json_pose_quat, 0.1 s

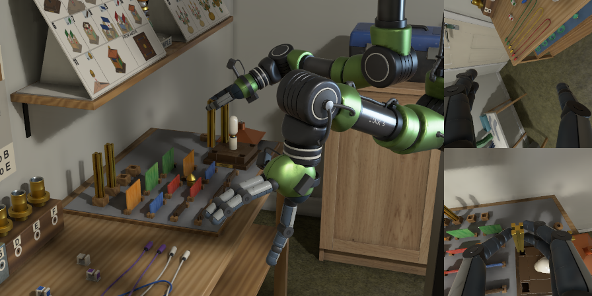R 460 -483 191, 74 -38 -56, -44 -90 2, 13, tips 0 -15 145, 12 15 146, -12 15 146. L 461 419 272, 65 29 -71, -65 -29 -71, 126, tips 0 75 145, 12 -74 147, -12 -74 147. Base. Camera 558 1346 790, -6 -93 -37, -100 7 0
{"right": {"position": [0.460, -0.483, 0.191], "rotation": [0.117, 0.860, -0.197, 0.455], "gripper": 0.013, "thumb": [0.000, -0.015, 0.145], "index": [0.012, 0.015, 0.146], "middle": [-0.012, 0.015, 0.146]}, "left": {"position": [0.461, 0.419, 0.272], "rotation": [0.320, -0.775, 0.503, -0.209], "gripper": 0.126, "thumb": [0.000, 0.075, 0.145], "index": [0.012, -0.074, 0.147], "middle": [-0.012, -0.074, 0.147]}, "base": [0.000, 0.000, 0.000]}

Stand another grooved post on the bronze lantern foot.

{"right": {"position": [0.454, -0.487, 0.184], "rotation": [0.120, 0.864, -0.199, 0.447], "gripper": 0.000, "thumb": [0.000, -0.008, 0.142], "index": [0.012, 0.009, 0.144], "middle": [-0.012, 0.009, 0.144]}}
